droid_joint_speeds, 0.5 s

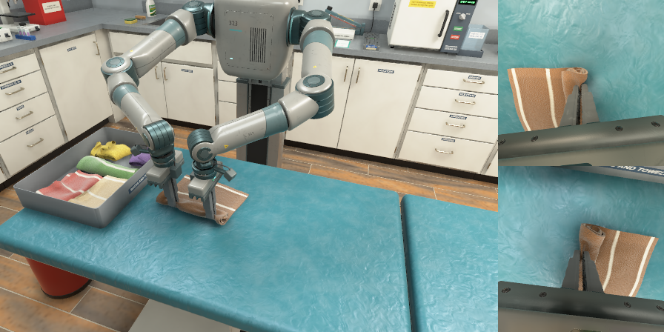R joints 74 16 -92 72 82 -83 -31, 657 -68 32, -11 0 -99, -99 4 10, 7. L joints 78 15 -100 69 88 -78 -38, 670 72 35, -10 1 -99, 99 -5 -10, 5. Torso joints 697. Base. Camera 1352 409 724, -79 -25 -56, -32 95 3

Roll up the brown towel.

[0.01, 0.19, -0.19, 0.78, -0.79, 0.11, 0.76, 0.96, 0.07, 0.22, -0.19, 0.84, -0.85, 0.21, 0.87, 0.96, 0.001, 0.000, 0.000, 0.000]
